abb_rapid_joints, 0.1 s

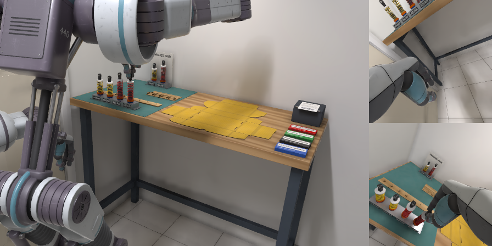R joints 120 30 -104 130 54 -95 117, 575 -1 1007, 1 0 -100, 97 -26 1, 1, tips 21 41 153, 24 70 155, 8 55 79. L joints -22 25 -17 140 -16 -58 36, 274 169 688, 0 0 -100, -100 0 0, 20, tips 22 -38 153, 30 -78 154, 6 -78 154. Torso joints 474. Base. Camera -753 -479 1333, 92 16 -36, 19 -98 6
T_ROB_R: MoveAbsJ [120.1,30.3,-103.7,130.1,53.9,-95.0,116.5], vmax, fine, tool0;
T_ROB_R: g_MoveTo 0.9;
T_ROB_R: Set_thumb [20.8,41.3,153.1];
T_ROB_R: Set_index [24.4,70.0,155.4];
T_ROB_R: Set_middle [8.5,55.2,79.1];
T_ROB_L: MoveAbsJ [-22.1,25.2,-16.9,140.3,-16.4,-58.2,35.9], vmax, fine, tool0;
T_ROB_L: g_MoveTo 19.7;
T_ROB_L: Set_thumb [21.5,-38.0,153.3];
T_ROB_L: Set_index [29.7,-77.7,154.4];
T_ROB_L: Set_middle [6.0,-78.4,154.3];
Set_torso [474.1];
Set_base [0.0,0.0,0.0];

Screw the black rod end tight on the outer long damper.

T_ROB_R: MoveAbsJ [120.1,30.3,-103.7,130.1,54.0,-95.1,116.4], vmax, fine, tool0;
T_ROB_R: g_MoveTo 8.5;
T_ROB_R: Set_thumb [21.8,35.3,153.0];
T_ROB_R: Set_index [23.4,78.1,154.3];
T_ROB_R: Set_middle [8.5,54.7,83.1];
T_ROB_L: g_MoveTo 20.2;
T_ROB_L: Set_thumb [21.7,-37.7,153.4];
T_ROB_L: Set_index [29.7,-78.4,154.5];
T_ROB_L: Set_middle [6.0,-78.8,154.4];
Set_base [0.1,0.2,0.0];
